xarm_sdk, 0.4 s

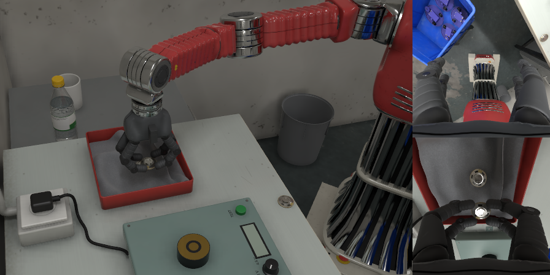R 667 -530 58, 0 1 -100, -71 70 1, 17, tips 18 -17 130, 18 16 130, -18 15 131, -18 -16 131. L 520 55 248, 0 0 -100, 0 -100 0, 126, tips 18 74 147, 18 -74 147, -18 -74 147, -18 74 147. Camera 1306 -129 762, -71 -30 -64, -44 90 6
right.set_servo_cartesian([667.2, -529.8, 58.2, 179.3, 0.4, -134.5])
right.set_gripper_position(113)
right.move_thumb(18.1, -17.3, 130.3)
right.move_index(18.4, 15.6, 130.3)
right.move_middle(-18.4, 15.3, 130.6)
right.move_ring(-18.4, -15.8, 130.8)
left.set_servo_cartesian([520.4, 54.6, 248.2, 179.8, 0.1, 0.1])
left.set_gripper_position(850)
left.move_thumb(18.4, 74.0, 146.6)
left.move_index(18.4, -74.0, 146.6)
left.move_middle(-18.4, -74.0, 146.6)
left.move_ring(-18.4, 74.1, 146.5)

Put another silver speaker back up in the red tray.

right.set_servo_cartesian([671.9, -536.0, 53.1, 179.8, 0.0, -134.5])
right.set_gripper_position(12)
right.move_thumb(18.1, -12.6, 127.9)
right.move_index(18.4, 7.6, 126.5)
right.move_middle(-18.4, 7.6, 126.9)
right.move_ring(-18.4, -7.0, 126.7)
left.set_servo_cartesian([520.3, 54.5, 248.2, 179.8, 0.1, 0.1])
